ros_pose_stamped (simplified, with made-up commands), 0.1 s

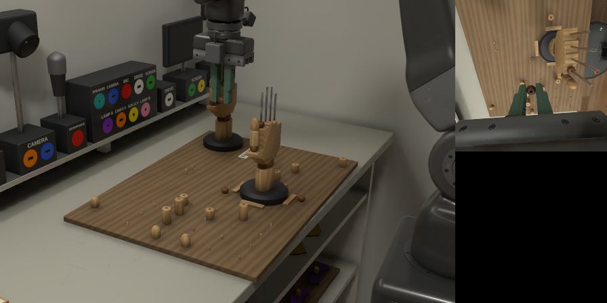R 545 -121 231, 0 0 -100, -100 6 0, 15. Base. Camera 55 940 585, 38 -85 -38, -91 -42 3
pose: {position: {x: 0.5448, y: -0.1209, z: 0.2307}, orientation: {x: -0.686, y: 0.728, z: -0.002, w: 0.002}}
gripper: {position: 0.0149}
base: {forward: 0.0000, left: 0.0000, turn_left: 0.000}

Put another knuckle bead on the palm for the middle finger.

pose: {position: {x: 0.5101, y: -0.1347, z: 0.2690}, orientation: {x: -0.686, y: 0.728, z: -0.001, w: 0.000}}
gripper: {position: 0.0000}
base: {forward: -0.0002, left: 0.0000, turn_left: 0.000}
